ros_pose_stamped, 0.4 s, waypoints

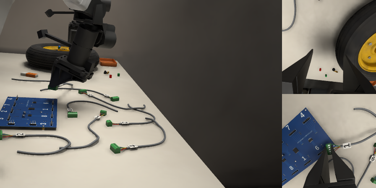R 288 -66 859, -23 21 -95, 58 81 4, 11. L 397 297 923, -2 6 -100, 10 99 5, 75. Camera 147 -1072 1109, 37 89 -25, 93 -36 11
right_pose: {position: {x: 0.2884, y: -0.0663, z: 0.8587}, orientation: {x: -0.299, y: -0.941, z: -0.066, w: 0.143}}
right_gripper: {position: 0.0115}
left_pose: {position: {x: 0.3973, y: 0.2971, z: 0.9233}, orientation: {x: -0.049, y: -0.998, z: -0.028, w: 0.009}}
left_gripper: {position: 0.0750}

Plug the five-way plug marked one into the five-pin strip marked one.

right_pose: {position: {x: 0.2836, y: -0.1030, z: 0.8597}, orientation: {x: -0.518, y: -0.841, z: -0.095, w: 0.126}}
right_gripper: {position: 0.0015}
left_pose: {position: {x: 0.3973, y: 0.2970, z: 0.9233}, orientation: {x: -0.049, y: -0.998, z: -0.028, w: 0.009}}
